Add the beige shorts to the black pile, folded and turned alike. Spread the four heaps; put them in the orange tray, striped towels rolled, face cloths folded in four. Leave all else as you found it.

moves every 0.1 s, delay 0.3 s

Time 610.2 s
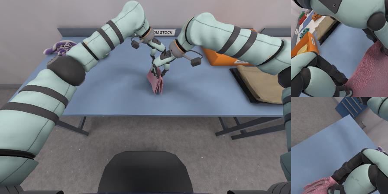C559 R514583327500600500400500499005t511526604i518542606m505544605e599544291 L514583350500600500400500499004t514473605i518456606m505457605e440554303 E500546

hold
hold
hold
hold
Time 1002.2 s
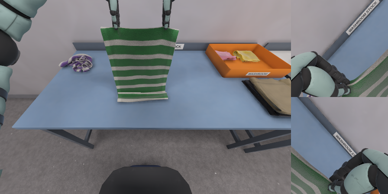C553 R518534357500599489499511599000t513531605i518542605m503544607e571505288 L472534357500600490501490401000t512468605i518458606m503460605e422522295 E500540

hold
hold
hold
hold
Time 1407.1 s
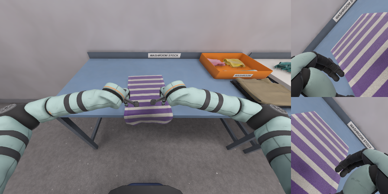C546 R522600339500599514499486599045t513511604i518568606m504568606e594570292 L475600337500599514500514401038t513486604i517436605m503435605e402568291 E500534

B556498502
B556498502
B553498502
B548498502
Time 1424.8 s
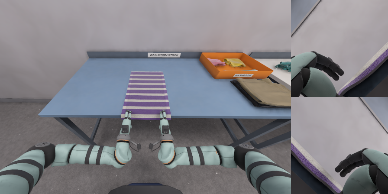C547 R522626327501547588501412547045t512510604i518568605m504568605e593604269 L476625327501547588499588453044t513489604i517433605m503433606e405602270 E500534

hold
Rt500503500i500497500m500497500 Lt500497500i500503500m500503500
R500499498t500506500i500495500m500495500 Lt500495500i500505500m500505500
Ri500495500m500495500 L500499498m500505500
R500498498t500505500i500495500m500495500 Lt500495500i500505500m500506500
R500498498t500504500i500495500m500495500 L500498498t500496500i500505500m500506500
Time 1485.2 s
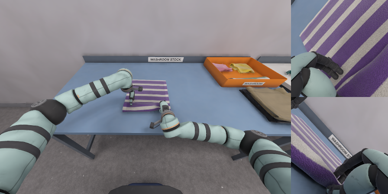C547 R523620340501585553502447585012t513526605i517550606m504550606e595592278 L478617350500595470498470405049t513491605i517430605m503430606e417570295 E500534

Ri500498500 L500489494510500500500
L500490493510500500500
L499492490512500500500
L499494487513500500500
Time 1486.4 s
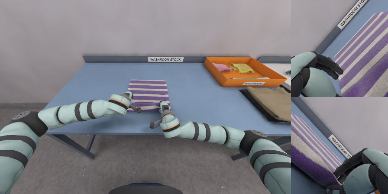C547 R523621340501585553502447585012t513526605i518550606m504550606e595592278 L477610342501596530498530405049t513492605i517430605m503429606e404577287 E500534

L500508494510500499500
L500502497503500500500
hold
hold
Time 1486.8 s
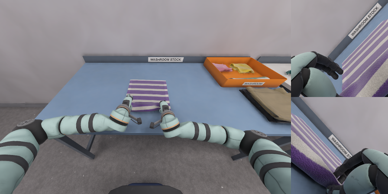C547 R523620340501585553502447585012t513526605i518550606m504550606e595592278 L477613339501586550498550414049t513492605i517430605m503429606e403584283 E500534

L500502499
L500505499
L500506499
L500506499
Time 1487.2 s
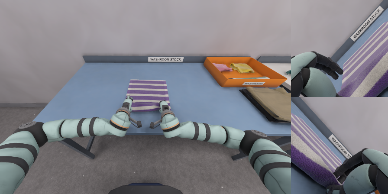C547 R523620340501585553502447585012t513526605i518550606m504550605e595592278 L477614338501585553498553415049t513492605i517430605m503429606e403585282 E500534

L500506499
L500506499
L500504499
hold
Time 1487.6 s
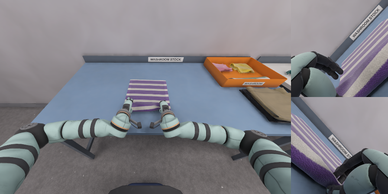C547 R523620340501585553502447585012t513526605i518550606m504550605e595592278 L477617338501585553498553415049t513492605i517430605m503429606e403586281 E500534

hold
hold
Lt500494500i500506500m500506500
L500499501t500488500i500511500m500512500
Lt500488500i500512500m500513500
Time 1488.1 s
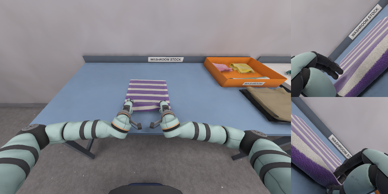C547 R523620340501585553502447585012t513526605i518550606m504550606e595592278 L477619338501585553498553415049t513491605i517430605m503429606e403587281 E500534

L500499501t500489500i500512500m500513500
L500500501t500496500i500505500m500506500
L500500501t500497500i500505500m500504500
Lt500500499i500501500
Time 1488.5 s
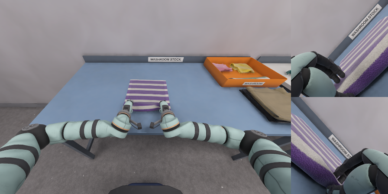C547 R523620340501585553502447585012t513526605i518550606m504550605e595592278 L477619339501585553498553415028t513481605i517440605m503441606e403587281 E500534

L500499501t501487496i500510497m501506498
L500500501t502475491i499517494m501510496
L500500501t503474490i499517493m501510496
Lt501484494i500510496
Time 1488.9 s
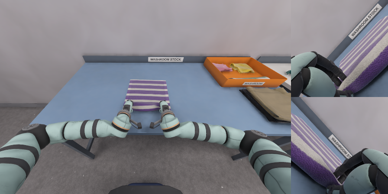C547 R523620340501585553502447585012t513526605i518550606m504550605e595592278 L477620340501585553498553415019t513478604i517446605m503446606e403587281 E500534

L500499501t501490496i500507497m500505498
L500500501t500494498i501505499m500503499
L500500501t500497500i500503500e501497503
Lt499499500i500502500m500502500e501497503
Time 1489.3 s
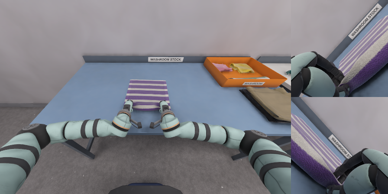C547 R523620340501585553502447585012t513526605i518550606m504550605e595592278 L477620341501585553498553415003t514467602i517453603m504451604e403587281 E500534

L500499500t499500501i500501500
Lt499501500
hold
Lt499501500i500500501
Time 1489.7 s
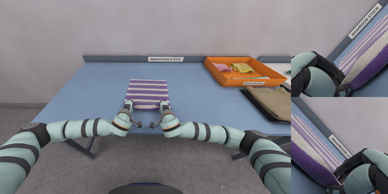C547 R523620340501585553502447585012t513526605i518550606m504550605e595592278 L477620341501585553498553415005t514469603i517452604m504451605e404586282 E500534

Lm500501500
Lt499501501
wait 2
R500497497499500500500 L500497497m500502500
R500496494 L500496493499500500500
R500497490499500500500 L499497489
R500498487 L499497487
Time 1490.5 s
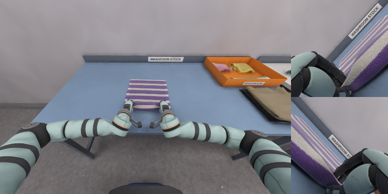C547 R523620340501585553502447585012t513526605i518550606m504550606e595592278 L477620341501585553498553415008t513472604i517452605m504451605e404586282 E500534

R500498486 L500498486
R500498486e501503496 L500498486t500499500
R500499486e501502497 L500499486
R499499486 L500499486
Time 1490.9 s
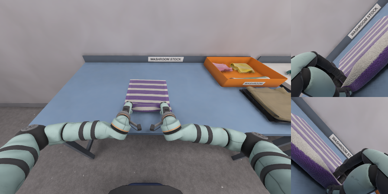C547 R523619335501586551502449586012t513526605i518550606m504550606e596594277 L477619336501586552498552414008t513472605i517452606m504452605e403587280 E500534

R499499485 L500499486i500501500e499503497
R500499486 L500499486m500501500e499502498
R500499492 L500498491t500499500
hold
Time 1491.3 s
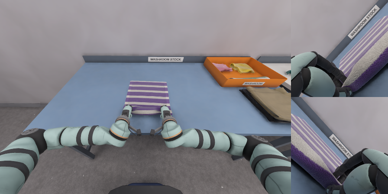C547 R523619329501586552502448586012t513526605i518550606m504550606e596596275 L477620330501586552498552415007t513472605i517452606m504453605e402590278 E500534

Lt500498500m500502500
Li500501499
R500498499499500500500 L500498499499500500500m500502499
R500497501495500500500 L500497501495500500500t500498499i500502499
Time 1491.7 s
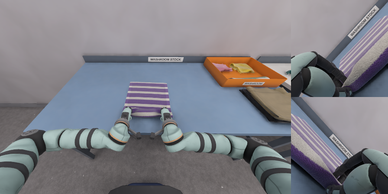C547 R523620327501586552502448586012t513526605i518550606m504550606e596597273 L477620328501586552498552415007t513472605i517452606m504453606e402591278 E500534

R500495503491500500500 L500496504490500500500i500502500
R500494504488500500500 L500495505488500501500
R500494505488500500500 L500494504488500501500
R500494505488500501500e498490510 L500494504488500500500
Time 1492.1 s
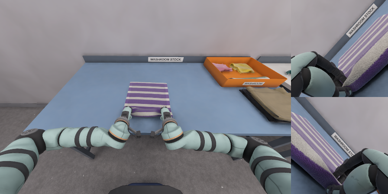C547 R523619327501588547502453588012t513526605i518550606m504550606e596597274 L477619328501588547498547412005t513472605i517453605m504454605e402590278 E500534

R500494504488500501500 L500494504488500500500
R500494505489500500500 L500494505488500500500e503486510
R500493506489500500500 L500494506489500500500
R500493506488500500500 L500493507489500500500
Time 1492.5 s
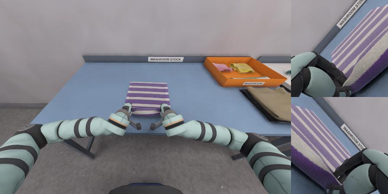C547 R523618329500596529502471596011t513526605i518549606m504549606e595594277 L477618330501596530498530405005t513472604i517454605m504454605e402586281 E500534

R500494506489500500500 L500494506489500501500
R500494506489500501500 L500494506489500501500
R500494507489500500500 L501494507488500500500
R501495509488500500500 L501495509487500500500
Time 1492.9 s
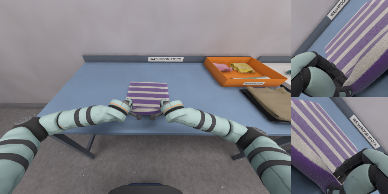C547 R523616331500599512502488599011t513526605i518549606m504549606e593590281 L477616332500599512498512401005t513472604i517454605m504454605e404581284 E500534

R501496511486500500500 L500496511486500500500
R500497512485500500500 L500496511486500500500
R500497510487500501500 L500496510487500500500
R500497506493500501500 L500497506492500500500
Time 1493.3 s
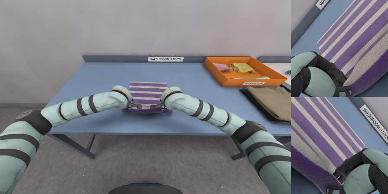C547 R523614335500600493502507600011t513526605i518549606m504549605e590586285 L477614336500600493498493400005t513472604i517454605m504454605e407576288 E500534

R501497501498500500500
hold
hold
hold
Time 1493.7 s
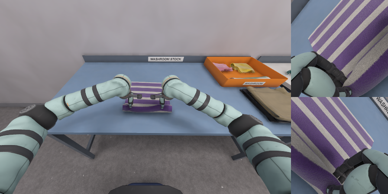C547 R523614338500597477502523597011t513526605i518549606m504549605e587582288 L477614339500597477498477403005t513472604i517454605m504455605e411572291 E500534

hold
R500500504495500500500 L500500504495500500500
R500501509489500500500 L501501509490500500500
R500501512488500501500 L501501512488500501500
R500501512488500501500 L500502512488500501500
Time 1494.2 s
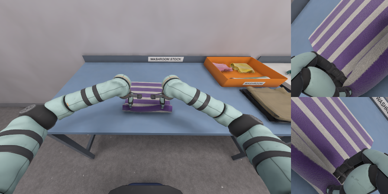C547 R523614338500597478502522597011t513526605i518549606m504549605e587582289 L477614339500597477498477403005t513472604i517454605m504455605e411573291 E500534

R500501509490500500500 L500502510490500500500
R500502508493500500500 L500502508493500500500
R500503507494500500500 L500502507494500500500
R500503507495500500500 L500503506495500500500
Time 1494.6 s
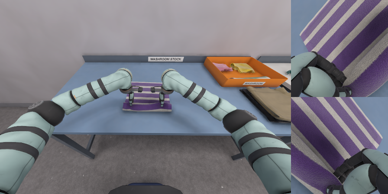C547 R523615343499592460502540592011t513526605i518549606m504549605e581579292 L477615344499592460498460408005t513472604i517454605m504455605e417571294 E500534

R500503506496500500500 L500503505496500500500
R501503504497500500500 L500503504497500500500
R500503503 L500503503
R500502502499500500500 L500502503499500500500
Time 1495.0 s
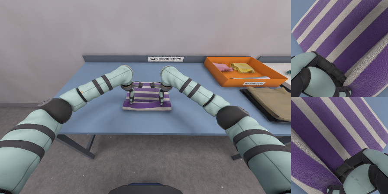C547 R523617346499587451502549587011t513526605i518549606m504549605e575577294 L478617347499587451498451413005t513472604i517454605m504455605e423570296 E500534

R500500501 L500501501
R500499499
hold
hold
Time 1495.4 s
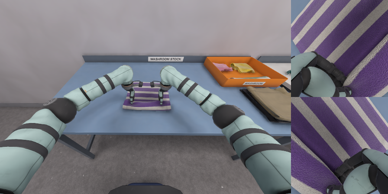C547 R523618348499585447501553585011t513526605i518549606m504549605e572577295 L478618349499585447498447415005t513472604i517454605m504455605e427570297 E500534

R500499501499500500500 L500498500
R500499503 L500499502499500500500
R500499503 L500499503
R500499502499500500500 L500499503499500500500
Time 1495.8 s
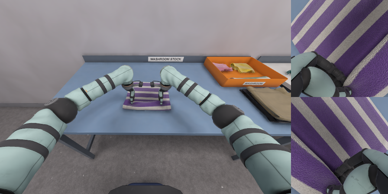C547 R523619348499585447501553585011t513526605i518549606m504549605e572577295 L478619349499585447498447415005t513472604i517454605m504455605e427570297 E500534

hold
L500498499
hold
R501498499
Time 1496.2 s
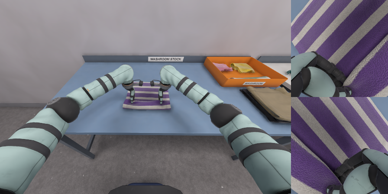C547 R523619350499584446501554584011t513526605i518549606m504549605e570576296 L478619351499584446498446416005t513472604i517454605m504455605e429570297 E500534

R501498499501500500500
R500497499502500500500t499497500i500505500m500505500
R500497499504500500500t499487501i500516501m500516501
R500497499506500500500t499481500i500522500m500520500
